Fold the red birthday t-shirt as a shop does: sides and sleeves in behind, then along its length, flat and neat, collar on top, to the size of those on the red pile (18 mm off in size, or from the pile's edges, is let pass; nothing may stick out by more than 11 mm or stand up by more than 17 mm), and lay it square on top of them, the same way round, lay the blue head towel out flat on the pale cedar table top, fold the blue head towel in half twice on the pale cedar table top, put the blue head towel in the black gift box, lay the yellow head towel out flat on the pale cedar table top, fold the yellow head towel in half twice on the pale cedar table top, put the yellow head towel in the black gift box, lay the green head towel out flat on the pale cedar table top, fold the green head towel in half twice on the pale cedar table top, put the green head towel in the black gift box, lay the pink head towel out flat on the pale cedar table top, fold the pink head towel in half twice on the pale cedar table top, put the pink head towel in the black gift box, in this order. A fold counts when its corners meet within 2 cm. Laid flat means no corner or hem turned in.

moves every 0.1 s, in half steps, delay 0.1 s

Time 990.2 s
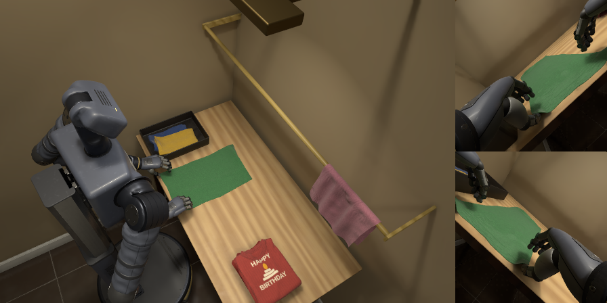C555 R463860424532590530565456562039t515520624i521574626m504573625r487574622l472576609e425802317 L438860470542590510412544479038t515480624i521426625m504426625r488426621l472424610e325793450

R491488491 L488488497
R497482496 L496482498
R502478501 L500478500
R502478501 L500478500
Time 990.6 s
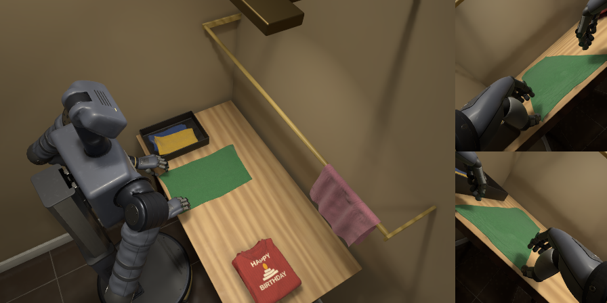C555 R461857422532590530565456562040t515519624i521574626m504574625r487575622l472577609e423800315 L435856470542590510412544479039t515480624i521426625m504426625r488425621l472424610e322790449

R500480500 L500480500
R498486499 L500486500
R500492500 L502492501
hold
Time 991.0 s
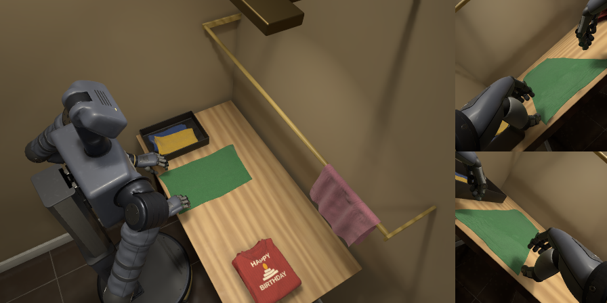C555 R461853422532590530565456562040t515519624i521574626m504574625r487575622l472577609e422799314 L435853470542590510412544479039t515480624i521426625m504426625r488425621l472424610e321789450

hold
L500500500
hold
hold
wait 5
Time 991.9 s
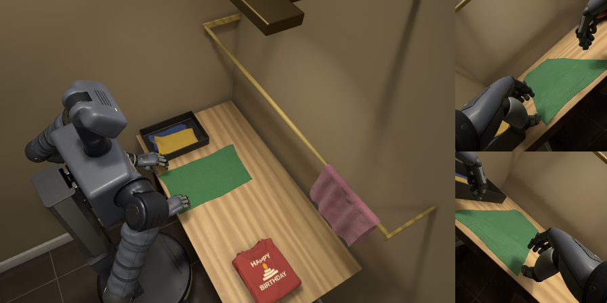C555 R461853422532590530565456562040t515519624i521574626m504574625r487575622l472577609e422799314 L435853470542590510412544479039t515480624i521426625m504426625r488425621l472424610e321789450

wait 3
R511494501500498500500
R523490502500496500500
R538484504499494502500
R550478506499492502500
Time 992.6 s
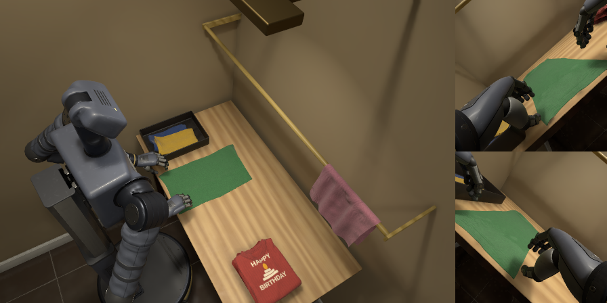C555 R464851422531590530564457563040t515519624i521574626m504574625r487575622l472577609e424800314 L435853470542590510412544479039t515480624i521426625m504426625r488425621l472424610e321789450

R564474510497490501500e576518493
R574472512496488503500
R577474514496486503500
R577476514496486503500t500501500i500499500r500499500
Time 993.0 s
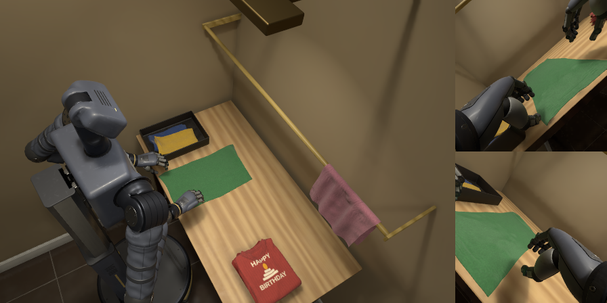C555 R478846425527591531559459569040t515519624i521574626m504574625r487575622l472577609e439803313 L435853470542590510412544479039t515480624i521426625m504426625r488425621l472424610e321789450

R576482516496486503500
R576486518498486504500m500499500l500499500
R577494520498484504500
R578498523499482502500t500501500i500499500
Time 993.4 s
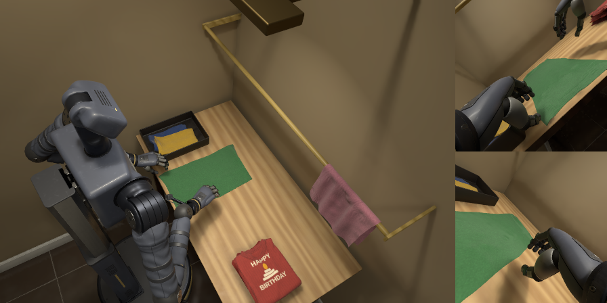C555 R496842429521592532551462577038t515520624i521573626m504574625r487574622l472576609e468803314 L435853470542590510412544479039t515480624i521426625m504426625r488425621l472424610e321789450

R578500523500480500500
R578500523500478500500r500499500l500499500
R578500523500476500500m500499500
R579502526500476500500t500501500i500499500m501500500
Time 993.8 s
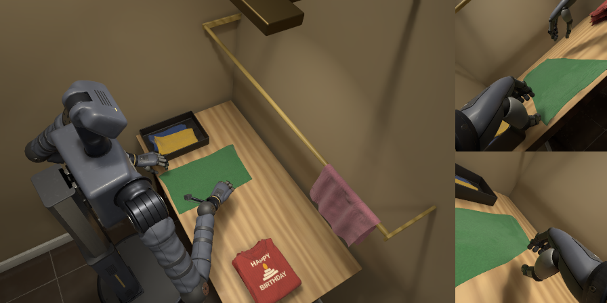C555 R510843434517593534540462584037t515521624i521572626m504573625r487573622l472575609e484798317 L435853470542590510412544479039t515480624i521426625m504426625r488425621l472424610e321789450

R578504527500476500500m500499500r500499500
R575504528501476503500l500499500
R574504530501478503500t500501500m500499500
R571504533500478500500i500499500r500499500l500499500
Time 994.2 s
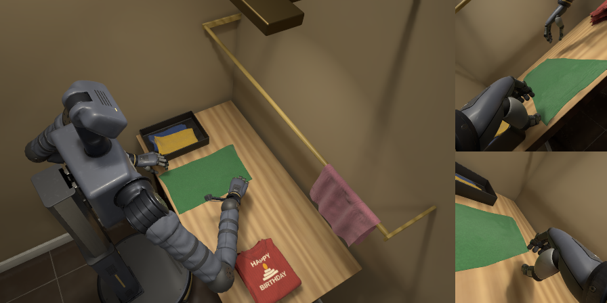C555 R528844441509593537523462590035t515522624i521571626m504572625r487572622l472574609e510782327 L435853470542590510412544479039t515480624i521426625m504426625r488425621l472424610e321789450

R565510535497480501500t500505499i500497499m500499500
R564516534497484501500t500501500i500499500m500498500r500499500l500499500
R563524536497486501500t500504500i500498500m500499500e557426604
R562530538497484501500t500499500i500501500m500499500r500499500e538444617
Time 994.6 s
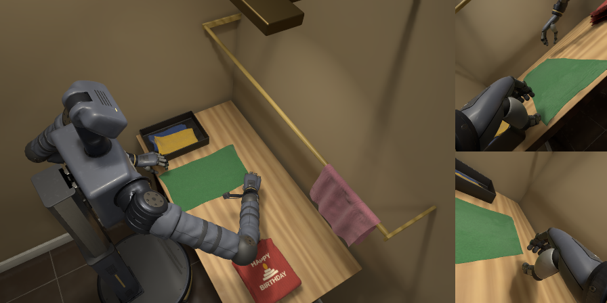C555 R542847448504593537511463592031t515524624i521570625m504571625r487571622l472574609e525765346 L435853470542590510412544479039t515480624i521426625m504426625r488425621l472424610e321789450

R556532535496484500500t500499500e519466615
R547530531496488498500i500501500e502488600
R533526524498490499500e490502577
R523518517498494499500e489512552
